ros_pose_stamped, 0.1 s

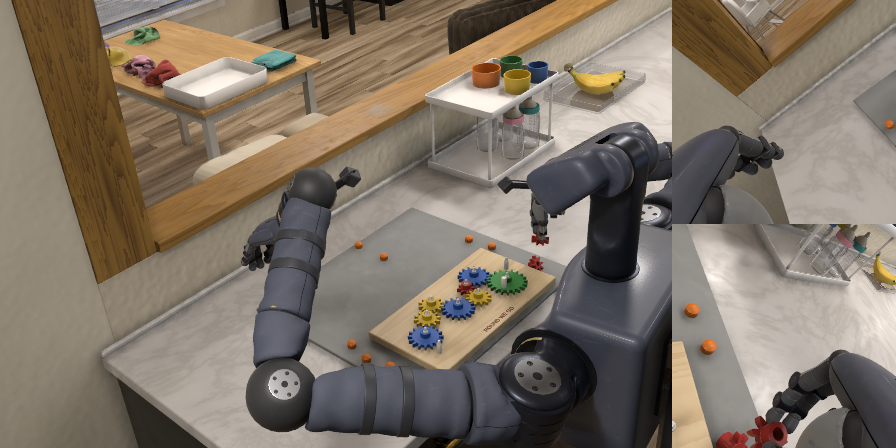R 354 -453 109, 0 0 -100, 53 -85 0, 13, tips 15 31 124, 24 58 125, 6 59 126, -10 42 56, -22 42 51. L 539 159 320, 1 0 -100, -99 13 -1, 96, tips 15 12 123, 21 -106 124, 4 -106 125, -13 -107 122, -28 -104 102. Base. Camera -274 998 1109, 55 -66 -52, -80 -59 -10
right_pose: {position: {x: 0.3535, y: -0.4526, z: 0.1086}, orientation: {x: -0.961, y: -0.275, z: -0.002, w: 0.000}}
right_gripper: {position: 0.0126}
right_thumb: {thumb_x: 0.0154, thumb_y: 0.0308, thumb_z: 0.1238}
right_index: {index_x: 0.0237, index_y: 0.0580, index_z: 0.1249}
right_middle: {middle_x: 0.0059, middle_y: 0.0589, middle_z: 0.1257}
right_ring: {ring_x: -0.0101, ring_y: 0.0418, ring_z: 0.0563}
right_little: {little_x: -0.0219, little_y: 0.0417, little_z: 0.0512}
left_pose: {position: {x: 0.5389, y: 0.1592, z: 0.3204}, orientation: {x: -0.658, y: 0.753, z: -0.003, w: 0.001}}
left_gripper: {position: 0.0960}
left_thumb: {thumb_x: 0.0151, thumb_y: 0.0120, thumb_z: 0.1231}
left_index: {index_x: 0.0211, index_y: -0.1057, index_z: 0.1242}
left_middle: {middle_x: 0.0040, middle_y: -0.1062, middle_z: 0.1253}
left_ring: {ring_x: -0.0125, ring_y: -0.1069, ring_z: 0.1215}
left_little: {little_x: -0.0281, little_y: -0.1044, little_z: 0.1022}
base: {forward: 0.0000, left: 0.0000, turn_left: 0.000}

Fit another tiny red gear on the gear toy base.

right_pose: {position: {x: 0.3859, y: -0.4245, z: 0.1094}, orientation: {x: -0.958, y: -0.288, z: -0.002, w: 0.001}}
right_gripper: {position: 0.0000}
right_thumb: {thumb_x: 0.0157, thumb_y: 0.0412, thumb_z: 0.1209}
right_index: {index_x: 0.0227, index_y: 0.0542, index_z: 0.1238}
right_middle: {middle_x: 0.0064, middle_y: 0.0531, middle_z: 0.1226}
right_ring: {ring_x: -0.0106, ring_y: 0.0423, ring_z: 0.0559}
right_little: {little_x: -0.0216, little_y: 0.0416, little_z: 0.0512}
left_pose: {position: {x: 0.5401, y: 0.1592, z: 0.3199}, orientation: {x: -0.658, y: 0.753, z: -0.002, w: 0.001}}
base: {forward: -0.0001, left: 0.0000, turn_left: 0.000}
